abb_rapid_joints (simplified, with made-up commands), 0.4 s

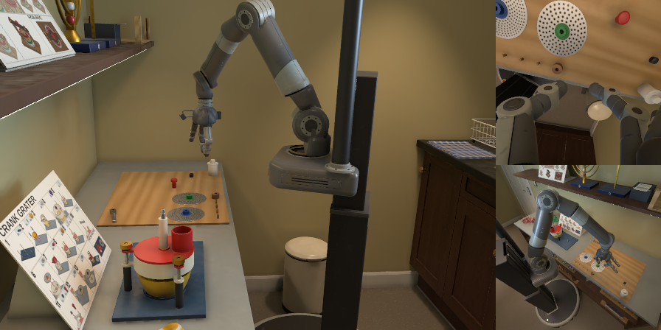R joints -13 25 -42 115 8 55 0, 499 -183 199, 1 0 -100, 55 -84 0, 32, tips 0 -29 176, 30 124 157, 0 26 178, -30 125 157. Torso joints 791. Base. Camera -135 1535 672, 24 -93 -28, -96 -26 3
MoveAbsJ [-13.0,25.3,-42.3,115.3,8.4,55.4,-0.2], v10, fine, tool0;
g_MoveTo 31.7;
Set_thumb [0.0,-28.7,175.8];
Set_index [30.3,124.2,157.2];
Set_middle [0.0,26.3,178.2];
Set_ring [-30.3,124.6,156.9];
Set_torso [790.5];
Set_base [0.0,0.0,0.0];

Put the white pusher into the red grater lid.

MoveAbsJ [2.5,36.5,-39.2,101.8,12.5,60.6,-13.3], v300, fine, tool0;
g_MoveTo 32.1;
Set_thumb [0.0,-29.1,175.7];
Set_index [30.3,124.4,157.6];
Set_middle [0.0,26.4,178.2];
Set_base [0.1,0.0,0.0];
